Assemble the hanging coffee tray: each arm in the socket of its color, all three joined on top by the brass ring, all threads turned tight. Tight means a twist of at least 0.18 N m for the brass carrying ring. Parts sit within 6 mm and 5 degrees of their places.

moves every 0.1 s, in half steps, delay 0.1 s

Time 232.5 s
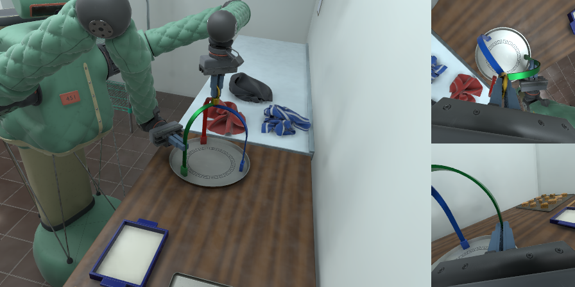C534 R488648459568500427427500432003e438540435 L509610480500600500402500479007e526571603

L497496497500606500500e513534490
L496498499500608500500
L496498499500608500500e512532492
L496498499500606500500
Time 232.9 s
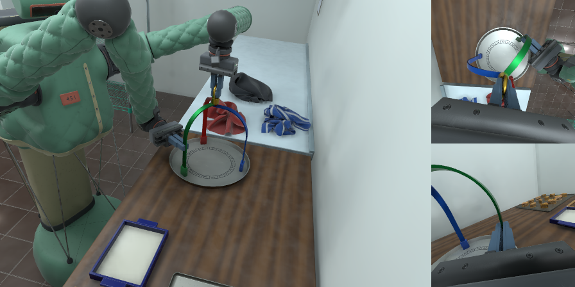C534 R488648459568500426426500432003e438540435 L509610480500600500417500556007e528577602

L496498499500606500500e512532489
L496498499500608500500
L496498499500610500500e511532491
L496498499500612500500
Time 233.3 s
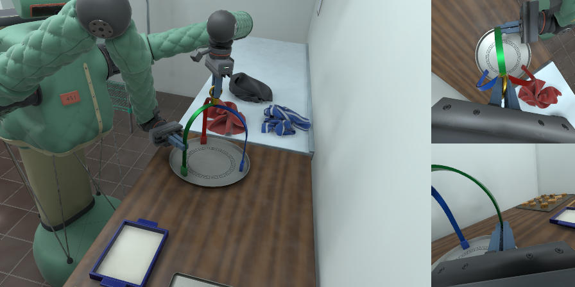C534 R488648459568500426426500432003e438540435 L510610480500600500483500599007e530582600

L496498499500610500500e511534491
L496498499502602501500
L496498499502564501496
L496498499500526500500
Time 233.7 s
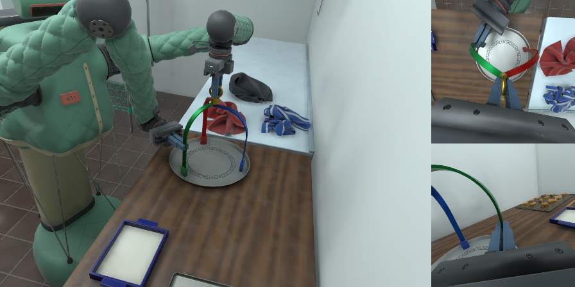C534 R488648459568500426426500432003e438540435 L510610480500600500554500584011e532587598

L496498502500508500496
L497496500500504500496
hold
hold
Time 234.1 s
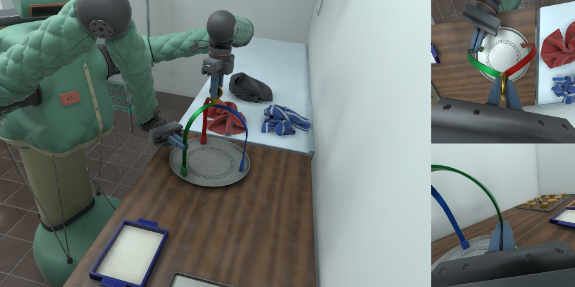C534 R488648459568500426426500432003e438540435 L510610480500600500558500581012e532588599

R498500499502500501511 L496496499500502500540
L496496499500502500540
L497498500500502500526
L497498500
